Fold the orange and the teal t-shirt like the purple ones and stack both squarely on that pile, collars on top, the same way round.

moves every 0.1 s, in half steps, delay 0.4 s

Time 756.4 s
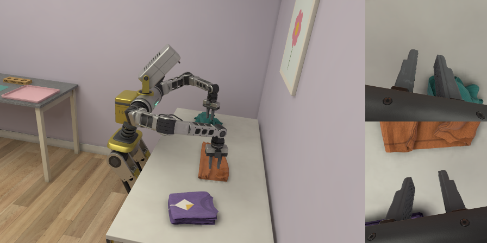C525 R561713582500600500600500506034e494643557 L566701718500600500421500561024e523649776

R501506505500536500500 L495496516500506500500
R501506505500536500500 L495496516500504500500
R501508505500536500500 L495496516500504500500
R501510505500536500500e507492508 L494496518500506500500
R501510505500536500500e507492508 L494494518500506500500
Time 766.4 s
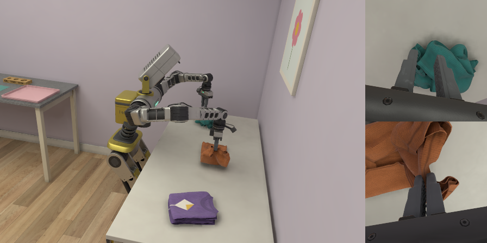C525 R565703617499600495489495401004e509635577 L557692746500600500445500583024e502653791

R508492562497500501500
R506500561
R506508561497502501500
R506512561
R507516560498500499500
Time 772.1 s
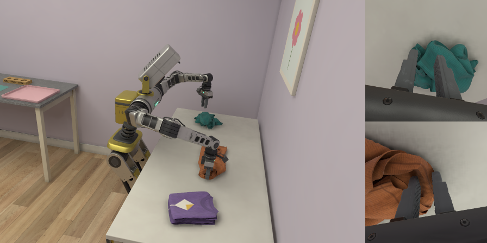C525 R555735591500600499482499402033e499648559 L557692746500600500445500583024e502654791

hold
R502496501
R504474500502500501500
R509452501503500499500
R519444495501502494500
R533446491499502490500
R546454485496502486500
R551464483496502486500
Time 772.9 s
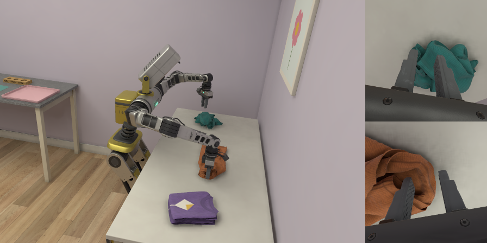C525 R556731591500600500482500402035e499648559 L557692746500600500445500583024e502654791

R534482489
hold
hold
R500500500
R500500500500502500526 L501500498500500500540
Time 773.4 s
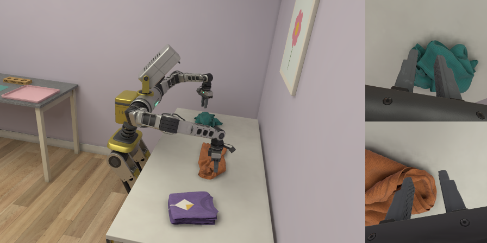C525 R566719587510600498480500402035e498643560 L557692746500600500445500583024e502654791

R500498504500506500500 L502502492500498500540
R499496509500510500500 L506502482499494502540
R500494516502516501500 L508504470499490502540
R501494522502522501500 L511504460497488501540
R503492527502530501500 L514508452497484501511
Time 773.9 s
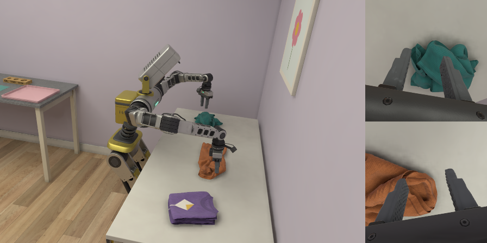C525 R567719588510600498479500402061e499643560 L557692746500600500445500583056e503654791

R502492533503534502500 L516510444496482502500
R501492535503536502500e518488522 L517514438496480502500
R502494536502536504500e519484527 L516516436496480502500
R502494536502536504500e517490523 L515520437495480501500
R501496535502538504500e516496521 L516522440495480501500
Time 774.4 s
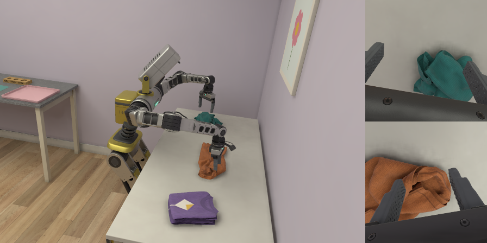C525 R567717593508600498459501409061e501642563 L560693736499600498435501576110e509652787

R501496535502538501500e517492523 L514522439497480501500
R501498535502538501500 L514524439497482501500
R502498536503536502500 L516526440496482502500
R501498538503536502500 L516526440496480502500
R500500537502536504500 L514528439495480501500
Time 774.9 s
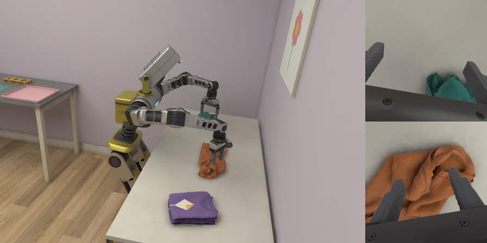C525 R568716603505600498430502429061e505639569 L564698719497600494422502562110e520651779

R501500535502538504500 L513528441496480500500e527500465
R501500538503538502500 L513530441497480501500
R501500538502536501500 L514530439496480502500
R500504539502536501500 L515534437496482502500
R501512542502536501500 L516536436496486502500
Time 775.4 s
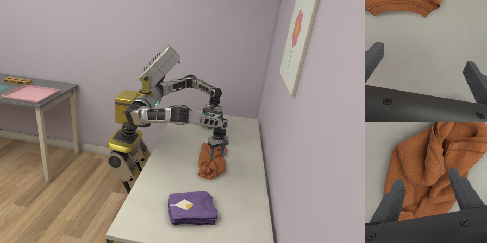C525 R568715613502600499410501457061e509638575 L568706702497599490412502547110e529652769

R501520542500536500500 L515542430495486501500
R501528542500536500500 L515546430495486501500
R500534539500534500500 L512548440496486502500
R500538532500532500500 L509550452496488502500
R501536522500524500500 L505548468497490501500
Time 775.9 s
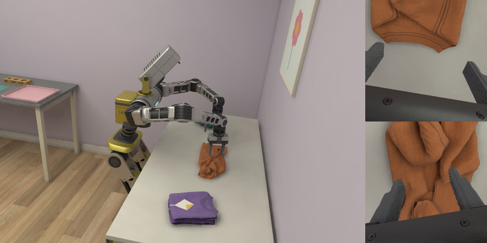C525 R568717624500600500400500491061e513637582 L572715685496599487405501531110e538654756

R503536515501514498500 L501542482497494501500
R502532508501506498500 L500536493
R501528505 L499530497
R501522503 L500522500
R501516503500500500500 L500516500
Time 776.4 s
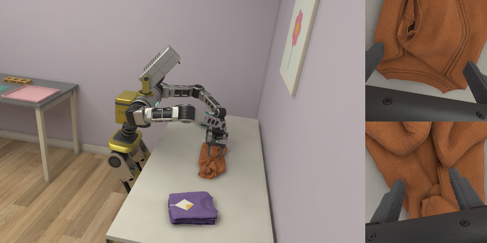C525 R569726632500600500402500519061e518641590 L574728672496599484402500520110e543661744

R500508500
hold
hold
hold
hold
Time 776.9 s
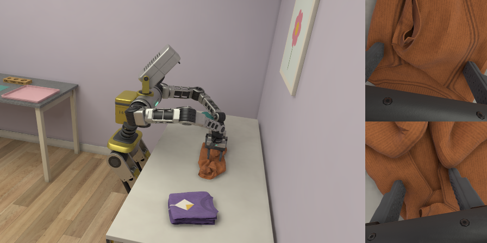C525 R569733634501600500402501520061e520645592 L574735671496598483402500520110e543665743

L500504500
L500508500
L499510497
L499508497
hold
L498508499
hold
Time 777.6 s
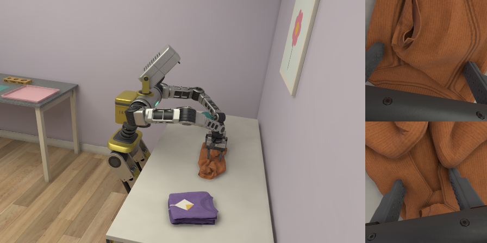C525 R569733634501600500402501520061e519645592 L574735671496598483402500520110e543666742

hold
R500506500
R499510497501500503500
R498510492
R496508486
R495506476
R495504469
R494502466
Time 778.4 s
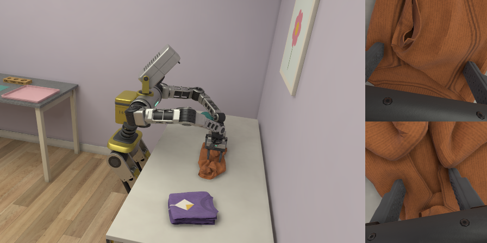C525 R569734633500600500402500520061e520646592 L574735671496598483402500520110e543666742

R494502466
R494500466
R496500467
R496502467
R495502469e490508473
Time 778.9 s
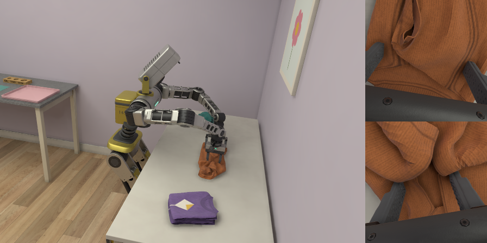C525 R567735626500600500402500520061e518646587 L574735671496598483402500520110e543666742

R493500468e488506472
R494502466e485502473
R494502466
R494502466
R494502466e486508476
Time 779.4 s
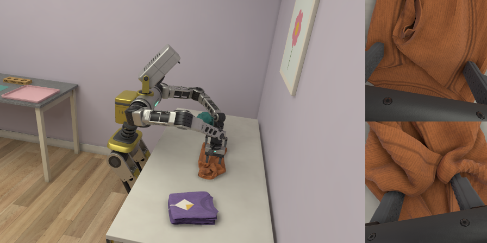C525 R565735618500600501402500520061e515646580 L574735671496598483402500520110e543666742

R494502466e485514473
R495504469e486512476
R494504474 L499510502
R493504480
R496506484
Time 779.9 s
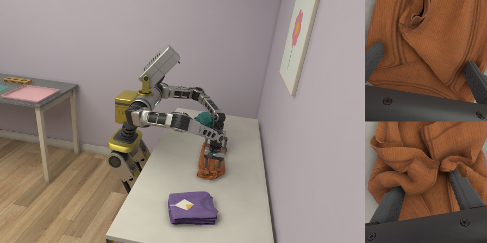C525 R563734609500600501402500520061e511646574 L574735670496598483402500520110e543666742

R500506488
R500506493
hold
R499506495497500501500
hold
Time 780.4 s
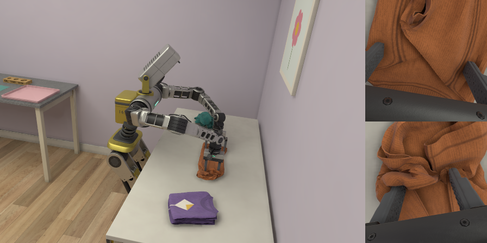C525 R562734605500600501402500520061e508648569 L574735670496598482402500520110e543666742

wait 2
R498506492497500501523
R496506486
R494506478
R494506474
R493506468
R490506464
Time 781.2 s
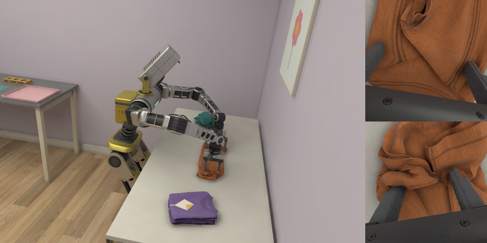C525 R562734604500600500402500520077e508648569 L574735670496598482402500520110e543666742

R490508462
R490508462e484514479
R489508463e484518479
R490508464e483514481
R490506464498502503500
